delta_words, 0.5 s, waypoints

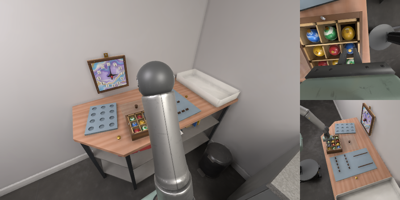R 14 632 534, 9 99 4, 37 0 -93, 19. Camera 703, 0 62 78, 100 0 0

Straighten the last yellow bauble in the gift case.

R right 26 up 21 away 11 tipnear 4 tipleft 7
